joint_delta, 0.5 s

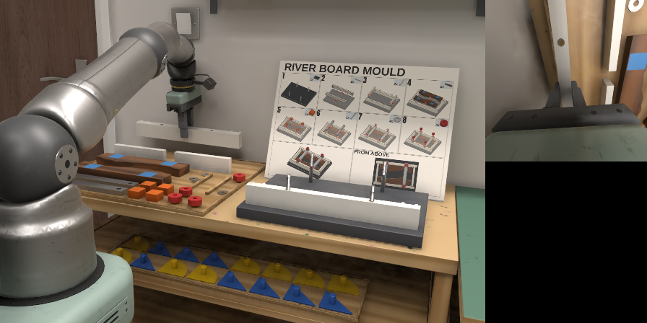R joints -7 67 23 32 -24 76 -68, 776 159 82, 13 0 -99, -99 5 -13, 20. Torso joints 472. Base. Camera -430 -472 375, 90 35 -27, 36 -93 2

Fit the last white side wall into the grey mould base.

R590283479851559379719480 B500500500
